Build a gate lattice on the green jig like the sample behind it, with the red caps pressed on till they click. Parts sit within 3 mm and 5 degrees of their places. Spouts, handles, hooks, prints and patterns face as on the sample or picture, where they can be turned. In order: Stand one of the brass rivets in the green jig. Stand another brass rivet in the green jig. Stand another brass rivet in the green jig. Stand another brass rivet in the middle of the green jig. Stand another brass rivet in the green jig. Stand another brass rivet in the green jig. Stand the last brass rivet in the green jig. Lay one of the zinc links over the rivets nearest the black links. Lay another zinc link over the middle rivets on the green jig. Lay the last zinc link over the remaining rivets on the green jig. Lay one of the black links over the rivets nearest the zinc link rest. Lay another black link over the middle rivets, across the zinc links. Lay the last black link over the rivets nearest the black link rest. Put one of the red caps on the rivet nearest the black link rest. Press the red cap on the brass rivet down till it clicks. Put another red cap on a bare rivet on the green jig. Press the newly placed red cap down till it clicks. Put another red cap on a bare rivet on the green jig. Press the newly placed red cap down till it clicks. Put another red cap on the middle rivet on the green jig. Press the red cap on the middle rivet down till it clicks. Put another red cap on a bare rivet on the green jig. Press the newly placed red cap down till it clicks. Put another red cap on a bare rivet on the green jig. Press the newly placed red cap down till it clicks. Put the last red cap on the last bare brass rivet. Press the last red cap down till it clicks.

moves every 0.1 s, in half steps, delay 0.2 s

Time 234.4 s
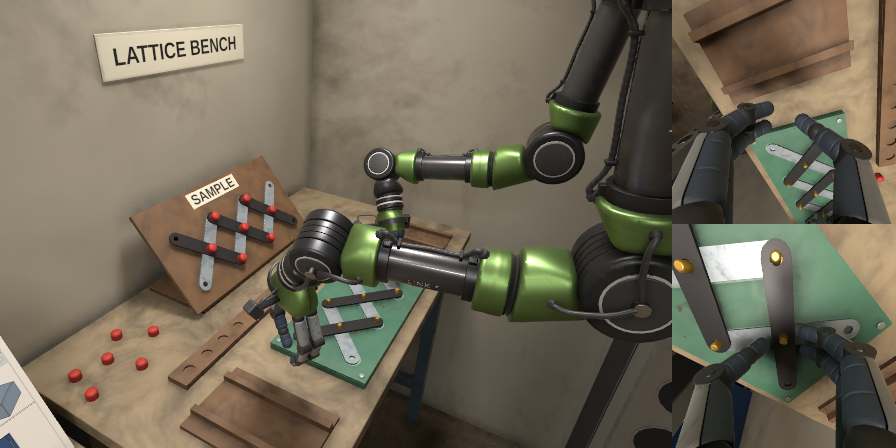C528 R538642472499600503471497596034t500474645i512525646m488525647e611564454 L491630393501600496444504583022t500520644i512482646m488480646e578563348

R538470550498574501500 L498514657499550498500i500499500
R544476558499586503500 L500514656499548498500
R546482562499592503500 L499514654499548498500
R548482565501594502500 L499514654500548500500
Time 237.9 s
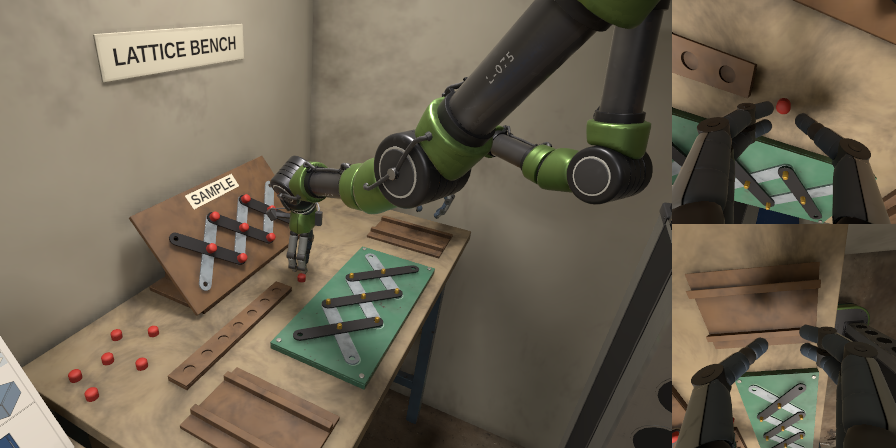C528 R571628519501600500589499455035t500474645i512525646m488526647e626567435 L489642471498600493525508597025t500521646i512480646m488479647e535554394

Re499548503 Le510556488
Re499552503 Le508558489
Re497554504 Le508560489
Re498556505 Le507562492
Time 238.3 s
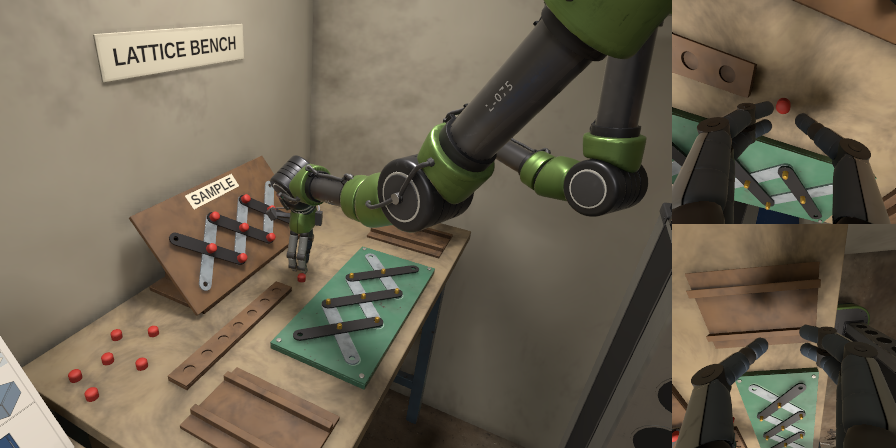C528 R571627519501600500589499455035t500474645i512525646m488526647e626574435 L489642471498600493525507597025t500521646i512480646m488479647e537563391

Re497558506 Le505562493
Re496560509 Le504562495
Re496560509 Le503560496
Re495560512 L501498497e501560497
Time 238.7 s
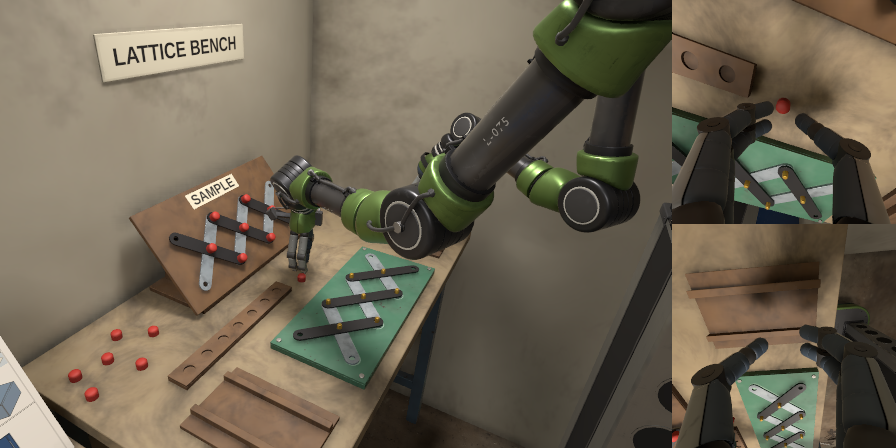C528 R571627519501600500589499455035t500474645i512525646m488526647e626583435 L489642471498600493525507597025t500521646i512480646m488479647e538572390

Re493560513 Le500558500
Re492560515 Le500558500
Re492560515 Le498556501
Re491560518 Le497554504
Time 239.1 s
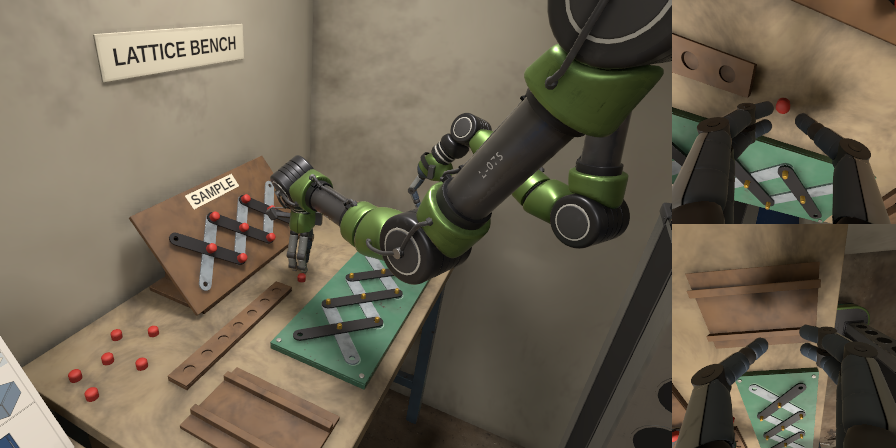C528 R571627519501600500589500455035t500474645i512525646m488526647e625592437 L489642471498600493525507597025t500521646i512480646m488479647e539582389

Re490560519 Le497554504
Re489560522 Le496554505
Re489560522 Le495554507
Re488560524 Le495552507
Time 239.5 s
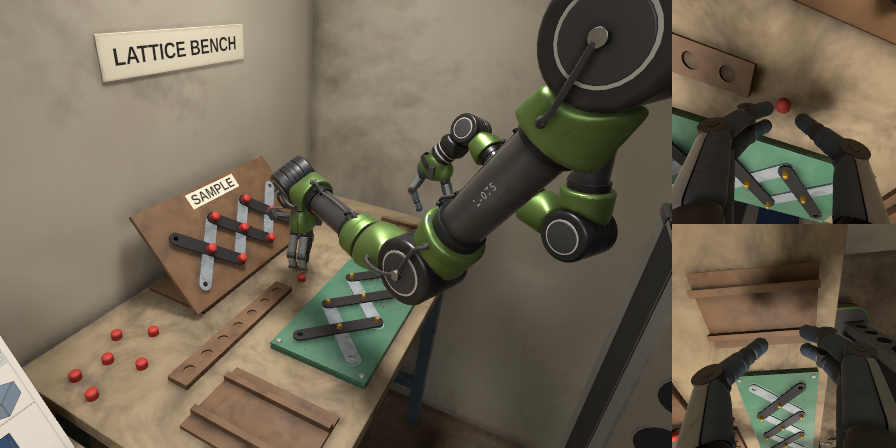C528 R571627519501600500589500455035t500474645i512525646m488526647e624601440 L489642471498600493525507597025t500521646i512480646m488479647e539591389

Re487560527 Le493550508
Re485560528 Le493550508
Re484560531 L501500497e491550509
Re483560532 Le492550511
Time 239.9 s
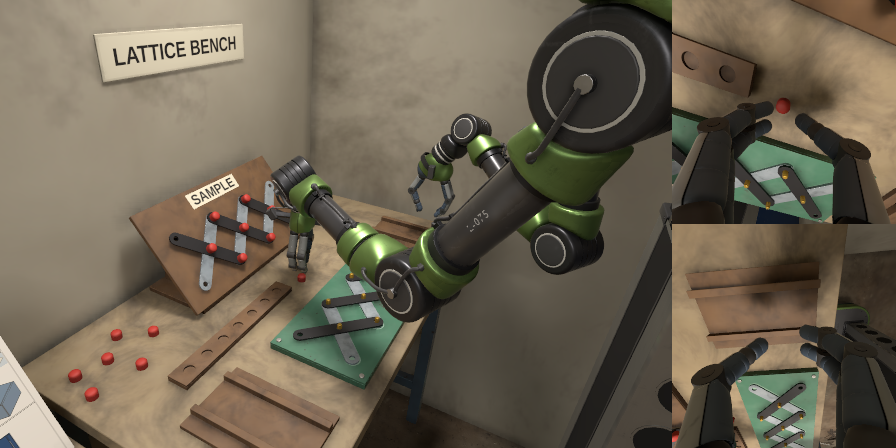C528 R571627519501600500589499455035t500474645i512525646m488526647e622611443 L489642471498600493524507597025t500521646i512480646m488479647e538599390

Re482560534 Le490548512
Re484554533 Le490544512
R502500499e484546529 Le492538511
Re486538525 Le493530508
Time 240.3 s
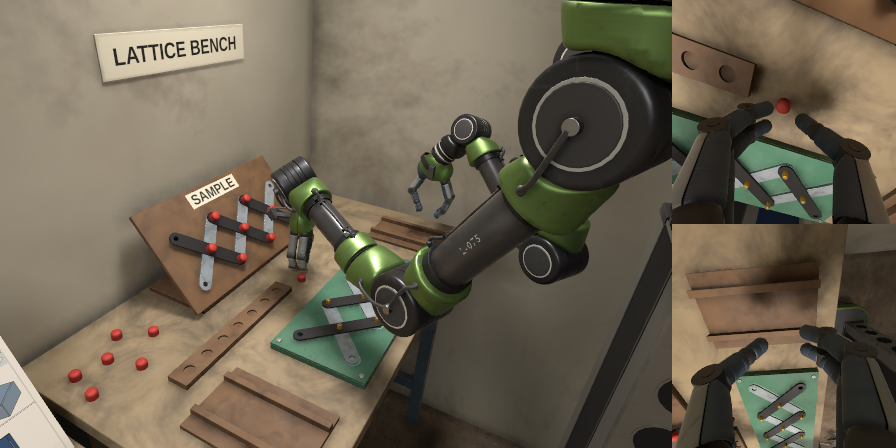C528 R571627519500600500589500455035t500474645i512525646m488526647e619620448 L489642471498600493524507597025t500521646i512480646m488479647e537607391

Re489532522 L501500497e493524508
R501500497e491526518 Le495520507
Re492520515
hold
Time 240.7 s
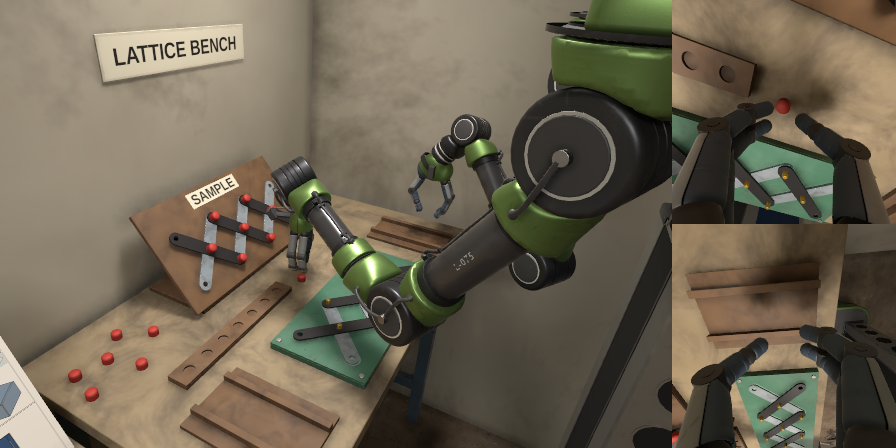C528 R571627520500600500589500455035t500474645i512525646m488526647e617625452 L489642471498600493524507597025t500521646i512480646m488479647e536611392

hold
hold
hold
L501504497
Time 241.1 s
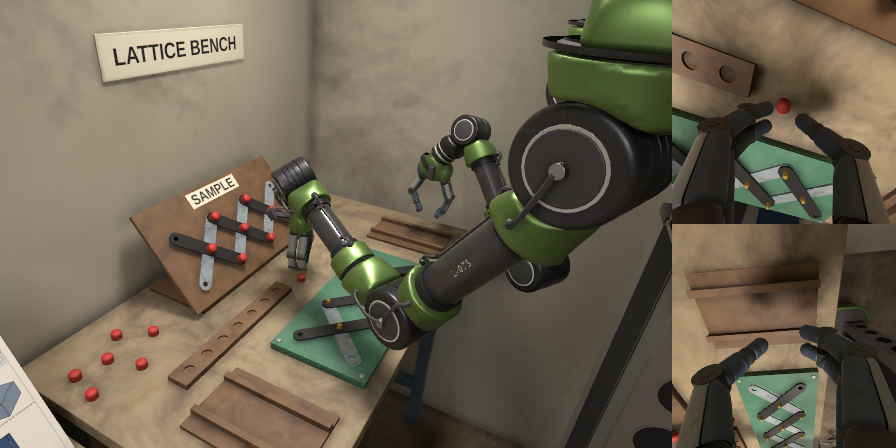C528 R571627519501600500589499455035t500474645i512525646m488526647e617627453 L489642471498600493524507597025t500521646i512480646m488479647e536612393

L501510497
L503520496
L503528496
L503534496
L503536496498500501500
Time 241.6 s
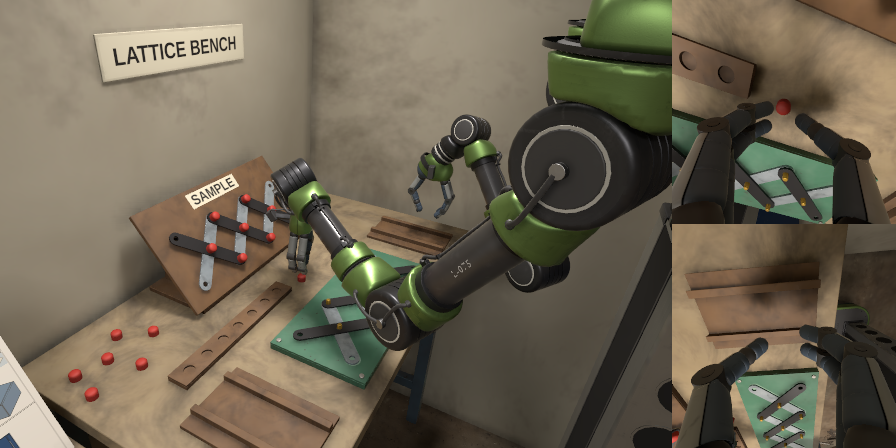C528 R571628519501600500589499455035t500474645i512525646m488526647e617627453 L489644470498600493524508597025t500521646i512480646m488479647e536613392

L503530496
L502522499t500496500i500504500m500505499
L502514499t500495500i500505500m500506499
L501508497t500495500m500506500
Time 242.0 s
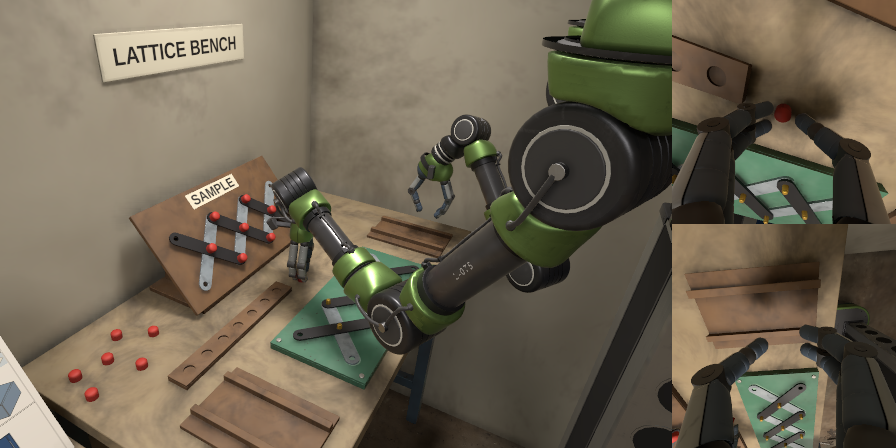C528 R571628519501600500589499455035t500474645i512525646m488526647e617627453 L489649470498600492524508597024t500521646i512480646m488480647e537613391

Lt500495500i500505500m500505500
Lt500495500i500505500m500505500
Lt500500499i500501500m500505500
Lt500497499i500502499m500503499
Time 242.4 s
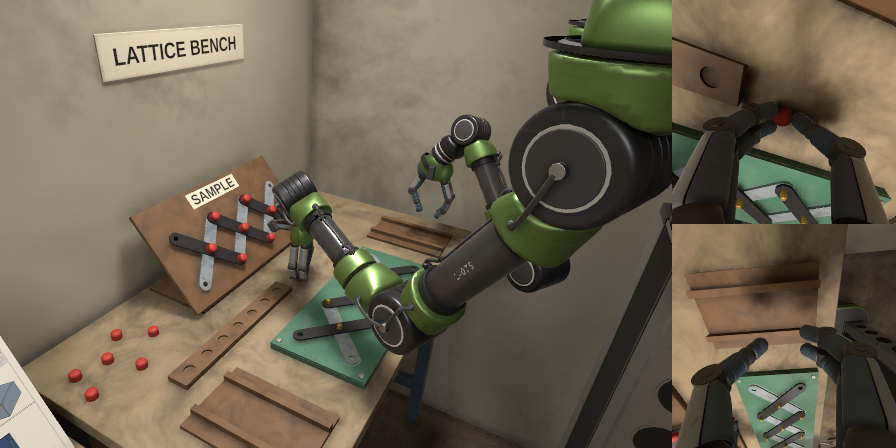C528 R571628519501600500589499455035t500474645i512525646m488526647e617627453 L489650471498600492524508597014t500516646i512485647m488486647e537613391

L500498496t500490496i500507497m500506497
L503486496t500484494i500511496m500510496
L505468497t500484493i500512495m500511495
L512448498i500513495
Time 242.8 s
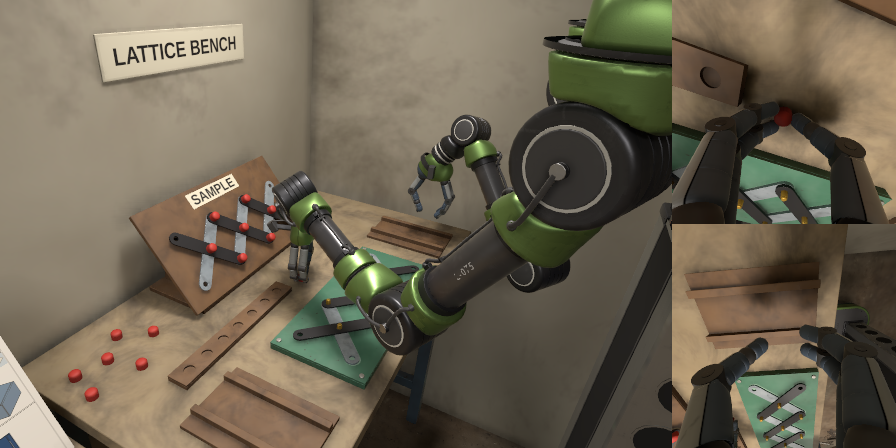C528 R571628519501600500589499455035t500474645i512525646m488526647e617627453 L489650470498600492524508597011t500515645i512486646m488488646e537614391

L531440499t500486494
L556442500500502500500m500511495
L588456504
L615472503
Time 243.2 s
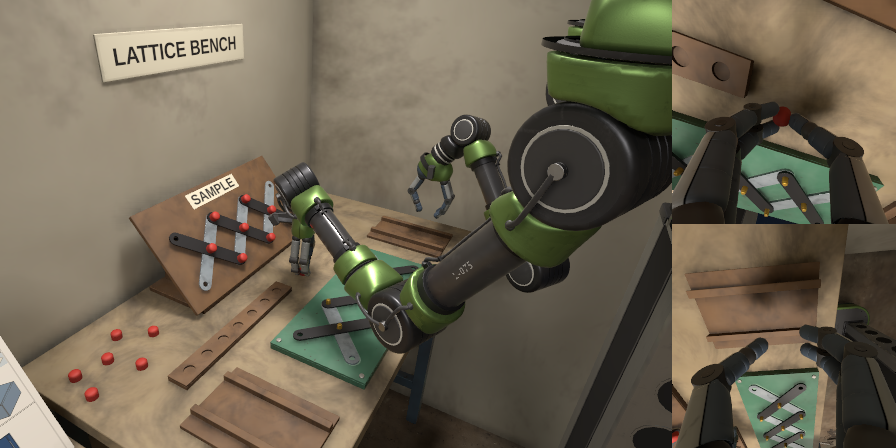C528 R570628519501600500589499455035t500474645i512525646m488526647e617627453 L492643470498600492524508597009t500513644i512486646m488488646e538613392

L633482505500502500500
L644490504
L645492505500504500500
L642494504
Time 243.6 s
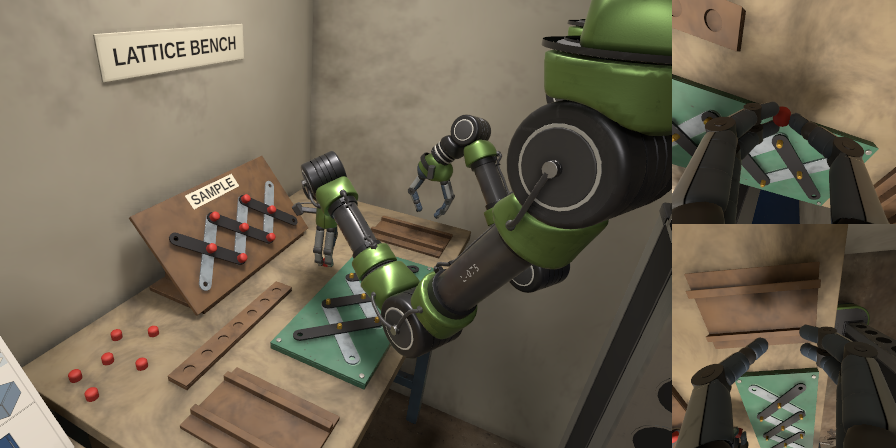C528 R571628519501600500589499455035t500474645i512525646m488526647e617627453 L509638471498600492525508596009t500513644i512486646m488488646e546617390

L626498504
L606502503
L575506501
L547506500
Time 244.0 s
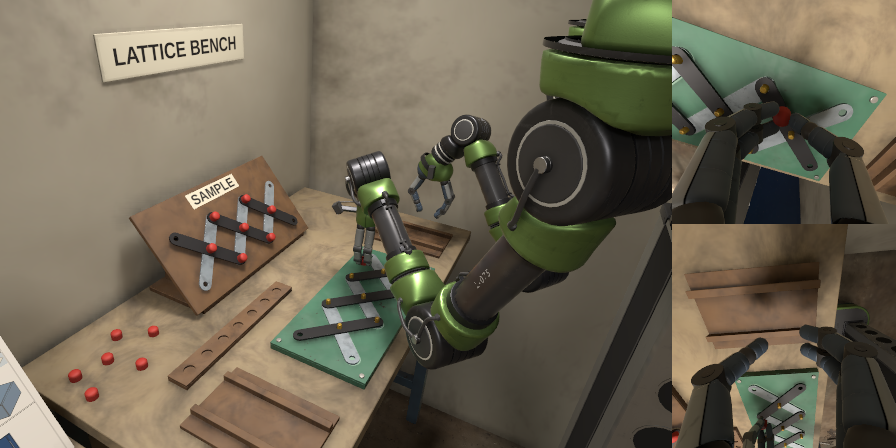C528 R571628519501600500589499455035t500474645i512525646m488526647e617627453 L530638473497600492527509596009t500513644i512486646m488488646e554619387

hold
L510502497501502497500
hold
hold
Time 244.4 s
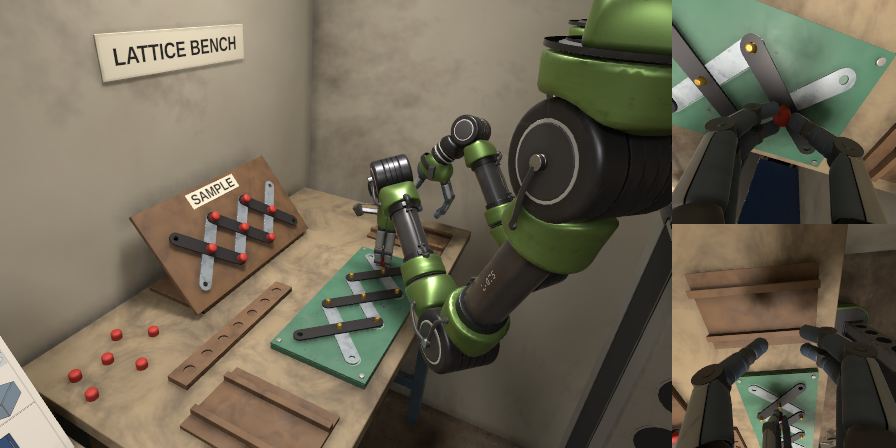C528 R571628519501600500589499455035t500474645i512525646m488526647e617627453 L538639473497600492527509596009t500513644i512486646m488488646e557620386

L501498497500500500500
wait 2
L501502497t500484493i500517493m500514494
L499504498t500474486i500524488m500521490
L499510498t500472483i500526486m500523488
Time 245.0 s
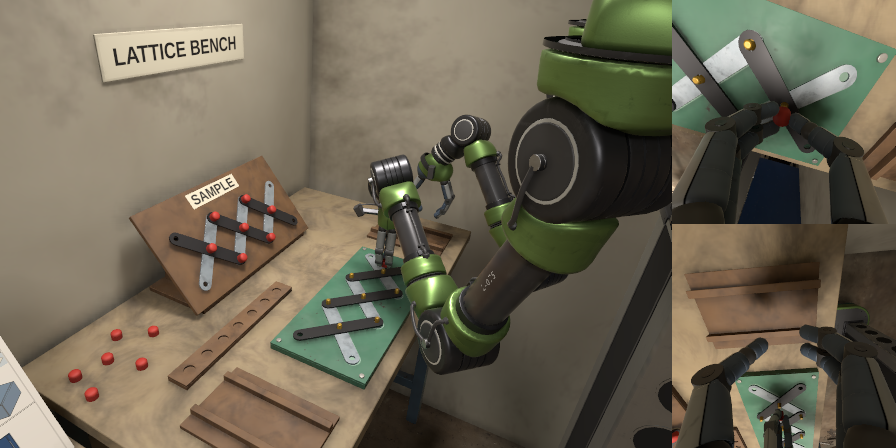C528 R571628519501600500589499455035t500474645i512525646m488526647e617627453 L538639473498600492528508596009t500513644i512486646m488488646e557620386

L499514498m500523488
L499518498
L501520497t500473485i500526486
L501522497
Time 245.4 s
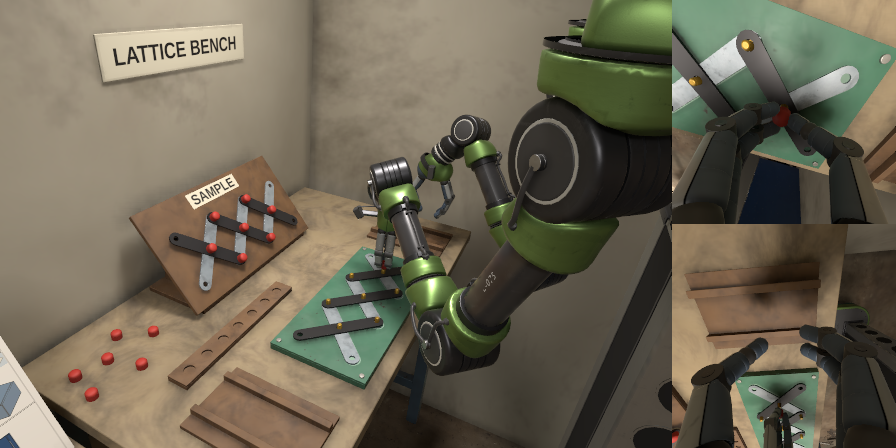C528 R571628519501600500589499455035t500474645i512525646m488526647e617627453 L537641473498600492528508596007t500512643i512487646m488489646e557620386

L501524497
L501524497
L501524497
L501524497
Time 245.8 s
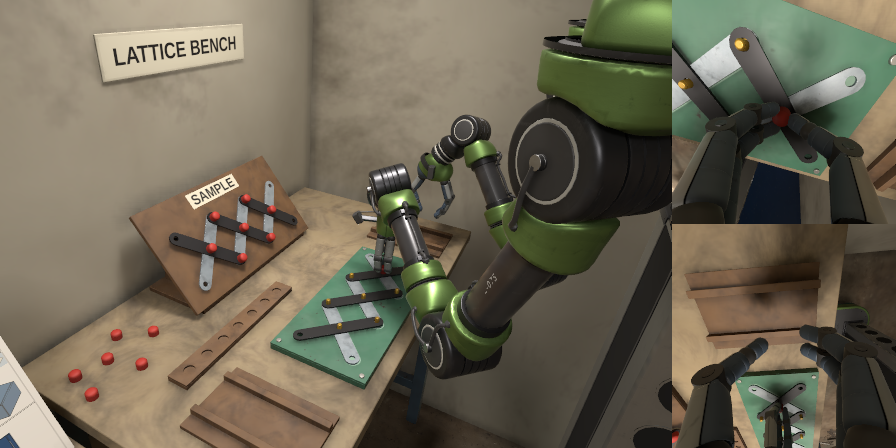C528 R571628519501600500589499455035t500474645i512525646m488526647e617627453 L537644473498600492528508596007t500512643i512487646m488489646e557621384

L501528497
Lt500472484i500525489
hold
hold
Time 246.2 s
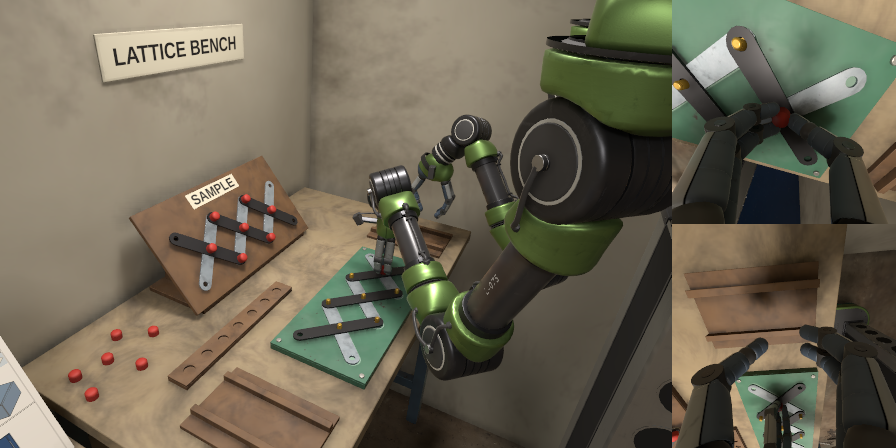C528 R571627519501600500589499455035t500474645i512525646m488526647e617627453 L538645473498600493527508596007t500512643i512486645m488489645e557621384

hold
L500512496
L501502497t500479489i500520492m500518492
L501498497t500493497i500507498m500506498
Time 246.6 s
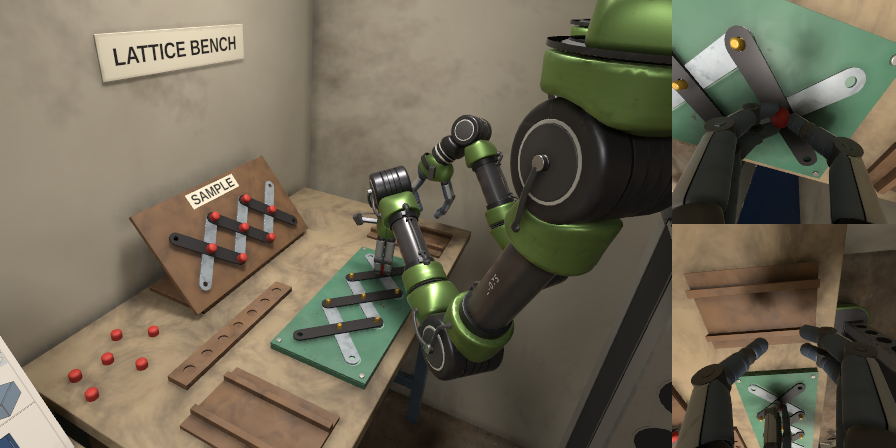C528 R571628519501600500589499455035t500474645i512525646m488526647e617627453 L538645474498600493527508596007t500511643i512486646m488489645e557621384

Lt500501500i500499500m500499500
Lt500502500i500499499m500497500
Lt500503500i500498500m500497500
Li500498500
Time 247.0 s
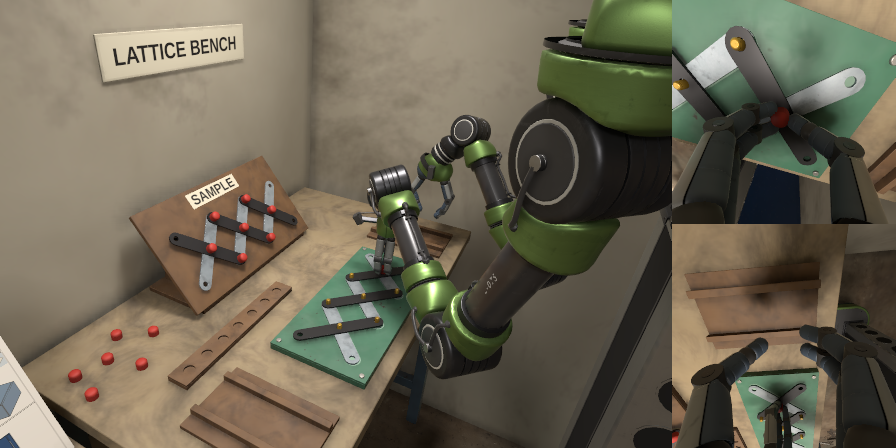C528 R570628520501600500589499455035t500474645i512525646m488526647e617627453 L538644474498600492528508596011t500513643i512484646m488487646e557621385

Lt500502500
Lm500499500
L501498497
L501490497504500500500
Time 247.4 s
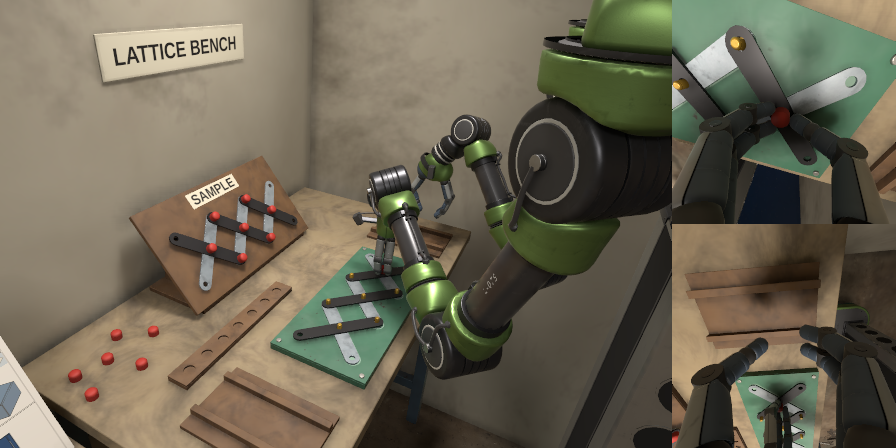C528 R571628519501600500589499455035t500474645i512525646m488526647e617627453 L538645473498600492528508596015t500515643i512482647m488485646e557621385

L500480496508500498500t500502503i500504500m500502501
L500474496508500498500t500501503i500505500m500503501
L500476496t500499502i500502500m500500501
L501482497t500496500i500498500m500498500
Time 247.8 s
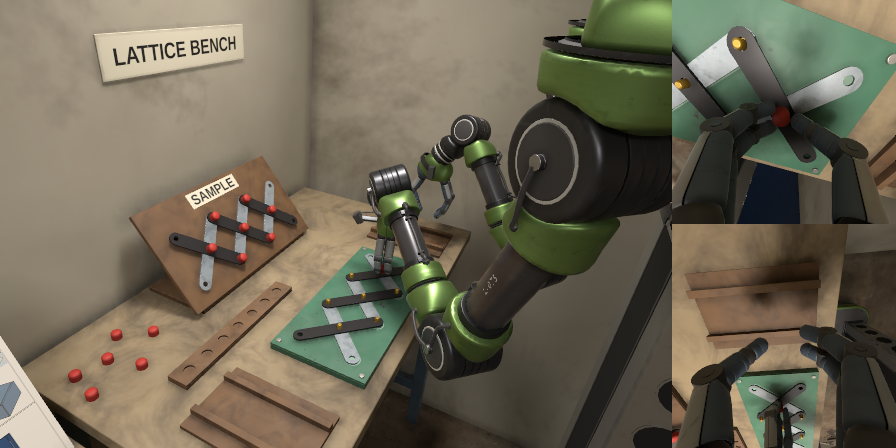C528 R571628520501600500589499455035t500474645i512525646m488526647e617627453 L538643473499600495528505596015t500517645i512484647m488485647e557621384

L501490497502500499500t500495500
Lt500497499i500503499m500504499
Lt500489494i500512496m500512496
L501500497t500498500i500505500m500505500
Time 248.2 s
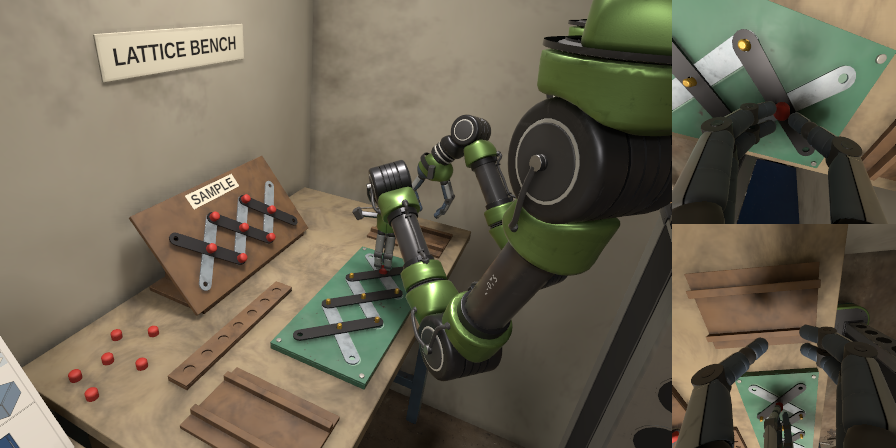C528 R571628520501600500589499455035t500474645i512525646m488526647e617627453 L538640473499600496528504596012t500512645i512483647m488485646e557621384

L501502497i500502501m500502501
L502506499t500502502i500500501m500500501
L502512499t500486493i500512495m500511495
L501518497t500497499i500502499m500502499
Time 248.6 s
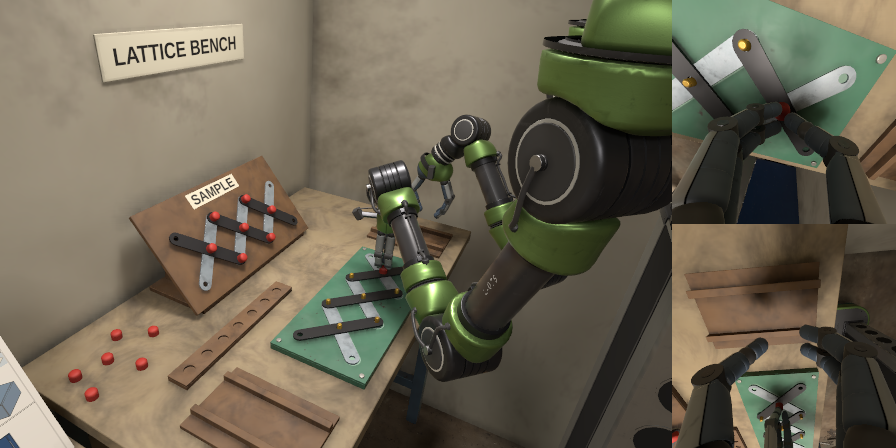C528 R571628519501600500589499455035t500474645i512525646m488526647e617627453 L538641473499600496528504596003t500510645i512489646m488491646e557621384

L501524497t500499499i500503499m500502499
L501530497
L499532498t500499500
L499530498
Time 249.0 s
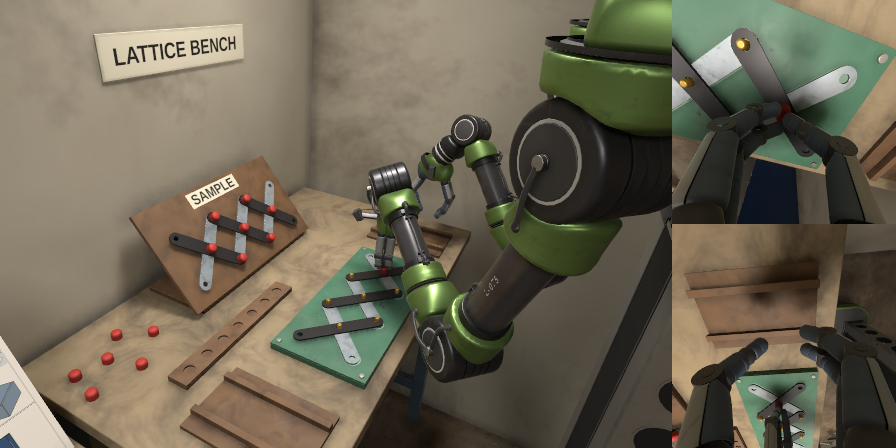C528 R571627519501600500589499455035t500474645i512525646m488526647e617627453 L538642473499600497528503596000t500508643i512488646m488493644e557621383

hold
Lt500498500m500501502
Lt500497499i500506498
Lt500496499i500507498m500502501
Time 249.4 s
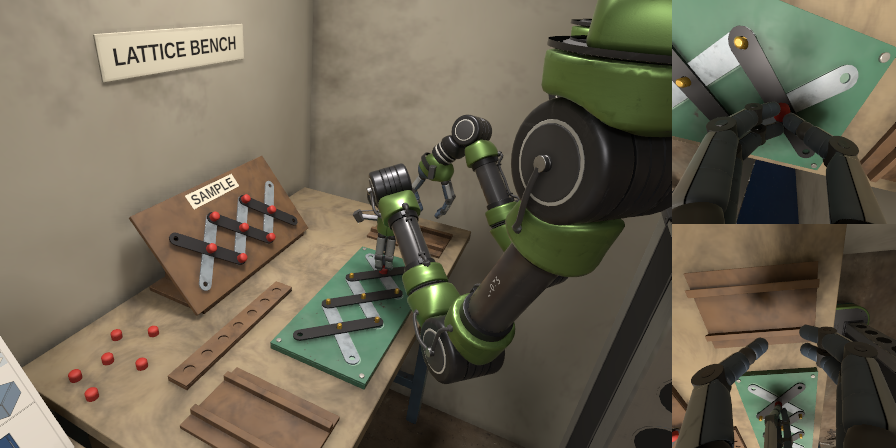C528 R571627519500600500589500455035t500474645i512525646m488526647e617627453 L538642473499600497528503596000t500508643i512487646m488493643e557621383

Lt500495499i500508498m500503501
hold
L496530497t500494498i500509497m500504500
L496534497t500494498i500510496m500505500
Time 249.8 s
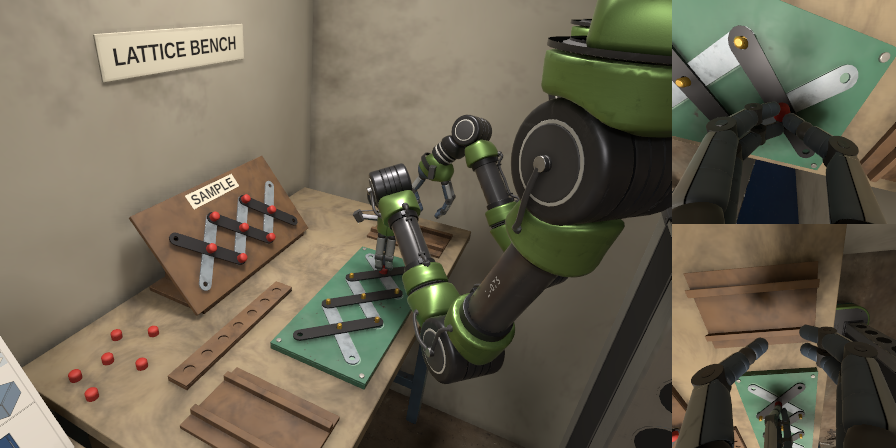C528 R571627519500600500589500455035t500474645i512525646m488526647e617627453 L538642473499600497528503596000t500507643i512487647m488493643e557621383

L497538495t500493498i500512496m500504500
L497540495
L497540495t500493497i500514495m500504499
hold
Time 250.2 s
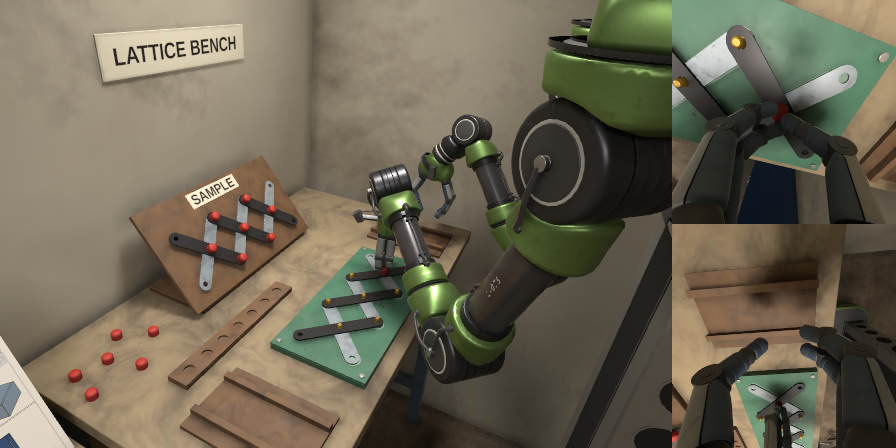C528 R571627519500600500589500455035t500474645i512525646m488526647e617627453 L538642474499600498528503596000t500505642i512485647m488496643e557621383

Lt500492497i500516494m500504499
Lt500491497m500505499
Li500517494
Lt500490496i500518494m500506499
Lt500489495m500506498
L496530493t500488495i500519493m500506498
L496522493i500520493m500507498
L490506489t500487494i500521492m500507497
L480490483497498499500
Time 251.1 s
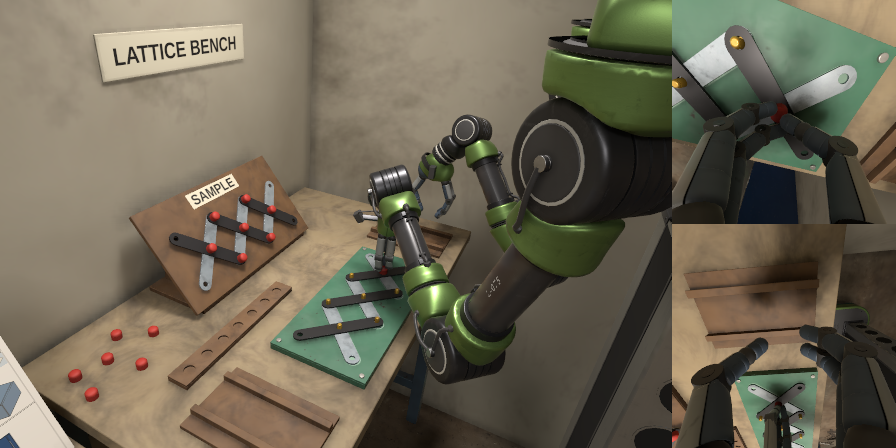C528 R571627519500600500589500455035t500474645i512525646m488526647e617627453 L538643474499600497528503596000t500505641i512484647m488498643e557621383

L459478469497494499500t500493497i500514495m500501499
L434472456498488501500t500505501i500503498m500490502
L406476437498484501500t500513503i500490501m500482504
L390482429498482501500t500516504i500486503m500484503
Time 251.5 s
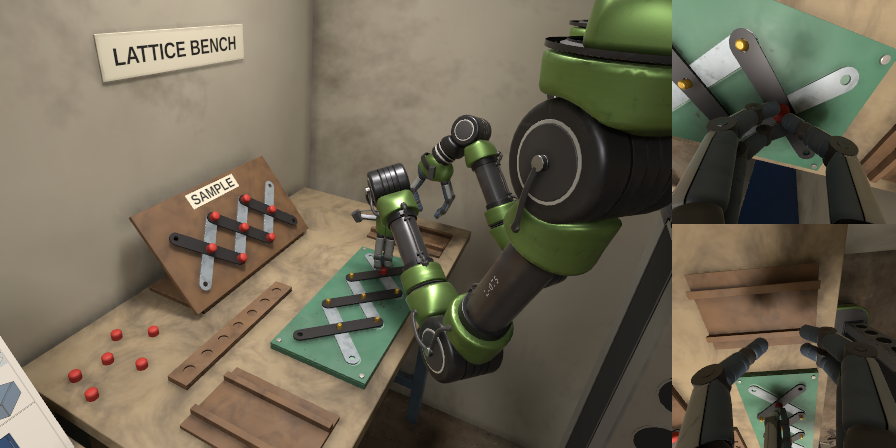C528 R571628520500600500589499455035t500474645i512525646m488526647e617627453 L535641472499600496526504596000t500505642i512494644m488498643e556621383

L383492423498480501500m500489502
L378496422498478501500
L377500420498478501500
L374500419498478501500
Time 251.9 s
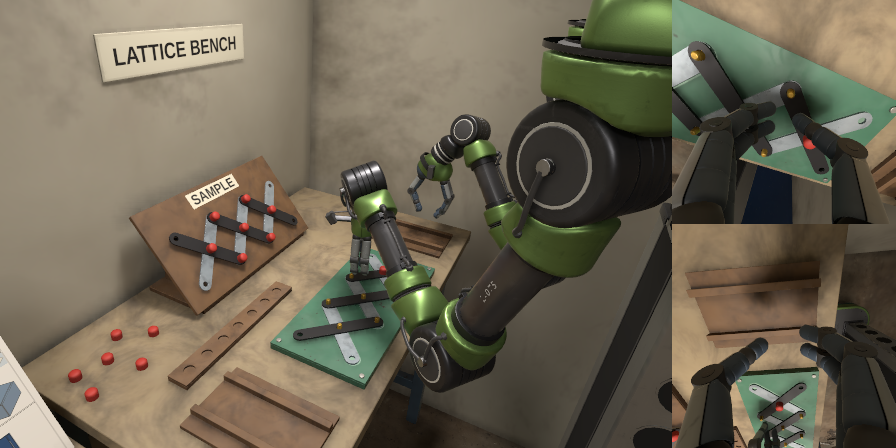C528 R570627519501600500589499455035t500474645i512525646m488526647e617627453 L518638461500600495517504599022t500520645i512481646m488481646e552622379

L373500417497478499500
L373500417497478499500
L373500417498478501500
L374498419498480501500
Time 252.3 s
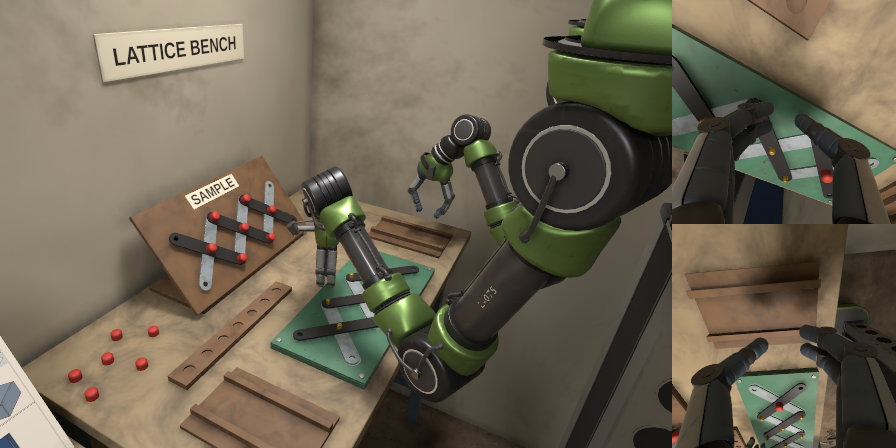C528 R571627519501600500589499455035t500474645i512525646m488526647e617627453 L499638449501600495505505600024t500521646i512481647m488480646e546622376

L374498419498480501500
L374498419498480501500
L373500417498478501500
L374500419498478501500
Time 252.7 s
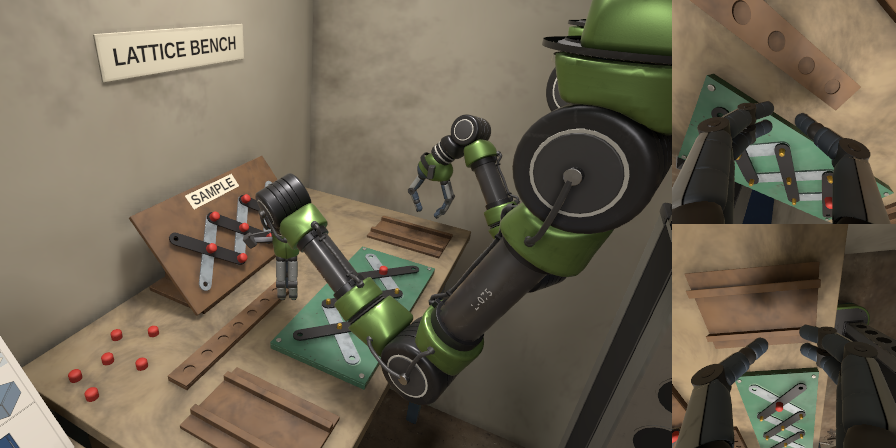C528 R571627519501600500589499455035t500474645i512525646m488526647e617627453 L479638437502600494494506600024t500521646i512481647m488480646e538620374

L373500417498478501500
L374500419498478501500
L374498424496478502500
L375498434496478502500
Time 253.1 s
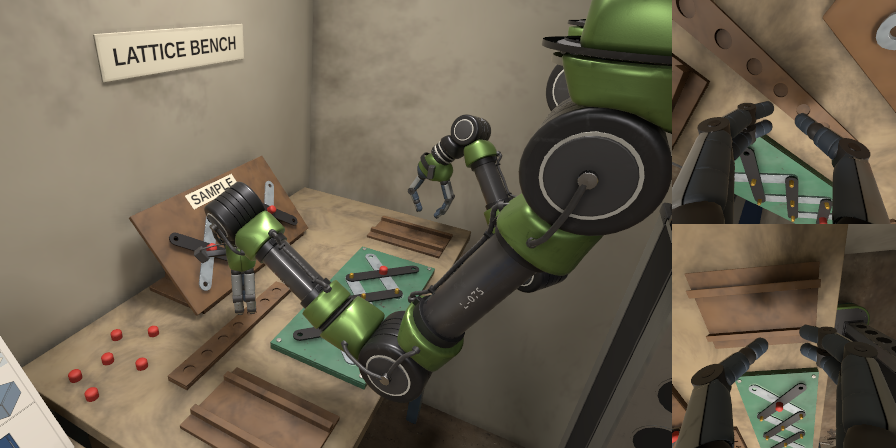C528 R570627519501600500589499455035t500474645i512525646m488526647e617627453 L459638424503600493482507598024t500521646i512481647m488480646e528616373

L379498455498480501500
L384498477498480501500
L389500504498482501500
L398502524498484501500
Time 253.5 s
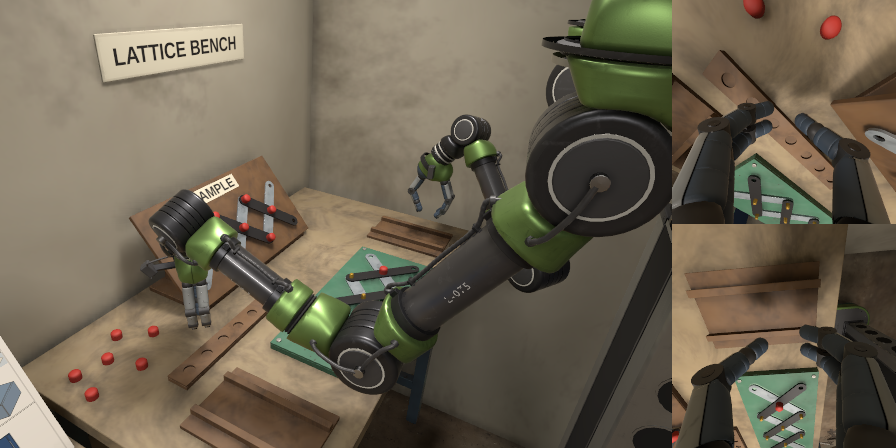C528 R570627519501600500589499455035t500474645i512525646m488526647e617627453 L440639415504600493471508595024t500521646i512481647m488480646e516610372

L416508533499486503500
L434514530499488503500
L457516522
L477516512
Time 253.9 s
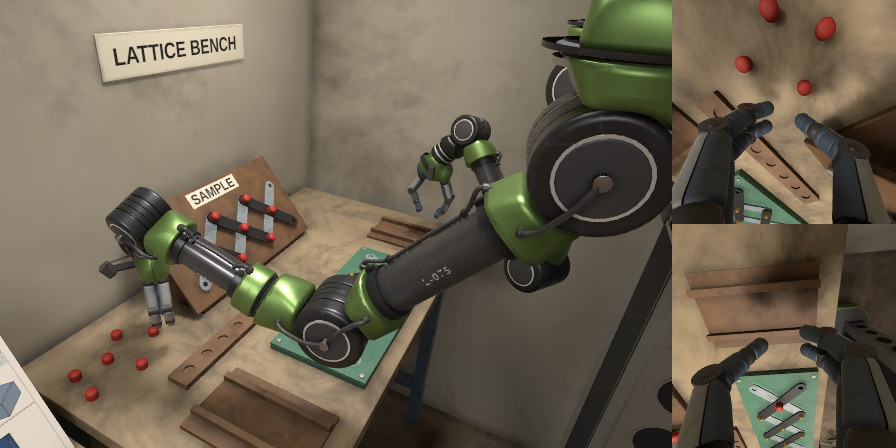C528 R570628519501600500589499455035t500474645i512525646m488526647e617627453 L424639418505600492463509592024t500521646i512481647m488480646e506601376

L489510506
hold
hold
hold
